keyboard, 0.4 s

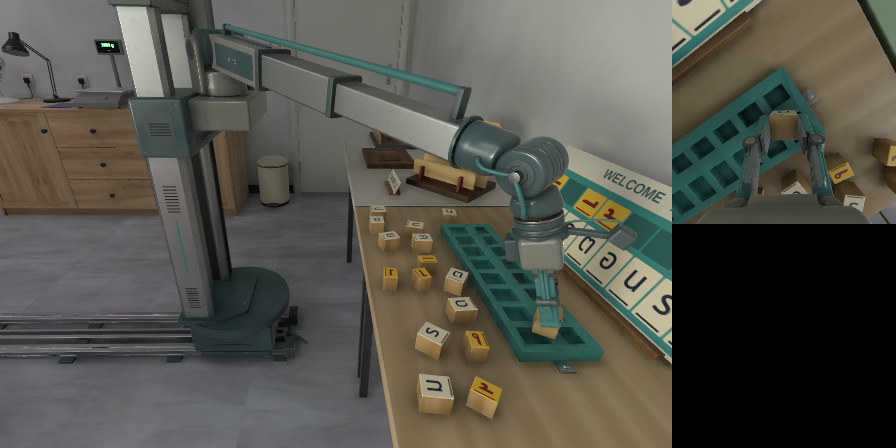R 336 357 417, 30 94 -17, -51 0 -86, 33. Base. Camera 421, 1 46 89, 100 -1 0

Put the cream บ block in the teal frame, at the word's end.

> a40 r22 w14 q6 x33
